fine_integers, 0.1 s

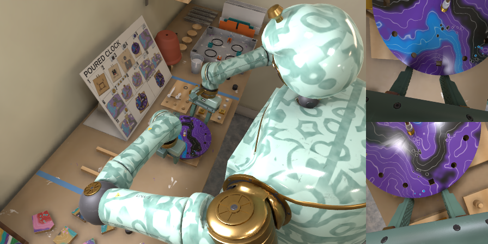R 377 -239 32, 1 27 -96, 100 2 1, 51. L 373 -28 36, 2 -19 -98, -100 -3 -2, 51. Base. Camera 79 463 867, 31 -59 -75, -84 -54 9
37723,-23875,3214,-20620,-20996,-2977,5146,37285,-2782,3636,21650,-21011,2240,5106,0,0,0

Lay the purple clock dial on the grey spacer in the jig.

37408,-23664,3208,-20297,-20941,-3098,5051,37224,-2823,3835,21590,-20838,2512,5003,-1,2,1
